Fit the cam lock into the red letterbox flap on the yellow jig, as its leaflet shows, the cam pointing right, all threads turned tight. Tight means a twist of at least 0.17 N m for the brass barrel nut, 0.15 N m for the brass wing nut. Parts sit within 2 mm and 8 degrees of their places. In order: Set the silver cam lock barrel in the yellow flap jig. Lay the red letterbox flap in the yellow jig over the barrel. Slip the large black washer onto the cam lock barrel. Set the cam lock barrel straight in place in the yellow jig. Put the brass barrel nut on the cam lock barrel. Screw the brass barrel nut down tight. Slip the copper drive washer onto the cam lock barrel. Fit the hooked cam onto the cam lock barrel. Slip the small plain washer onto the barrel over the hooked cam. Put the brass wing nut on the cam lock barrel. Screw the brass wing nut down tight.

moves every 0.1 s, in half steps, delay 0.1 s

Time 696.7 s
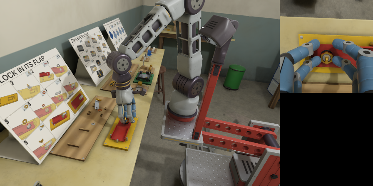C530 R497622411520598498488500401016t518485647i518517647m482517646r482484647e547505456

Rt500506500i500495500m500495500r500506500
R500500500i500495500m500495500
Rt500501500i500499500m500499500
Rt500503498i500495498m500495498r500507497
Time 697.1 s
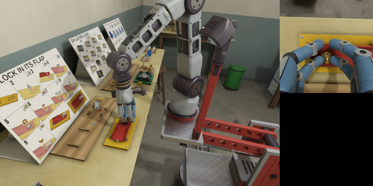C530 R497622411520598497487500401007t518489647i518512646m482515647r482487647e547505457

R500502500500504500500t500501500i500499500m500496500r500503499
R501502498500518500500t500500501m500495499
R500502496500536500500t500499501m500494499
R499502493500562500500m500494499r500504499
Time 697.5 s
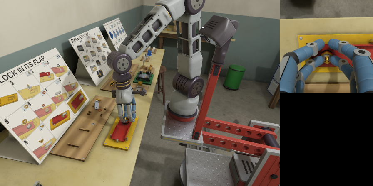C530 R497622411520598495476500403006t518489647i518511646m482514647r482487647e548505457

R495502491500586500500m500493499
R493502490498606499500r500505499
R491502491498616499500m500493498
R490502493498620499500m500493498r500506498
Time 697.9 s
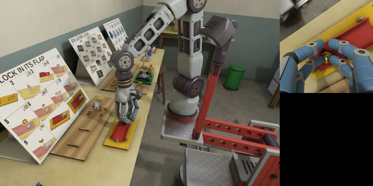C530 R495622408510598482414500448006t518489647i518511646m482513648r482486648e551504460

R489502495500618500500m500492497r500507498
R488502497498614499500r500508497
R487502500498612499500m500491497
R488502501498606499500m500491496r500509497
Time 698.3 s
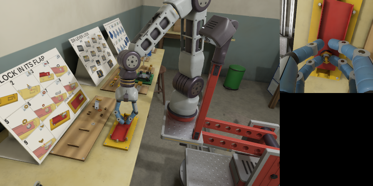C530 R493622408497598480401500515006t518489647i518511646m482513648r482486648e556503463

R490502502500600500500m500491496
R489502504500596500500m500490496r500510496
R491502505498594499500r500511496
R492502507498594499500m500489496
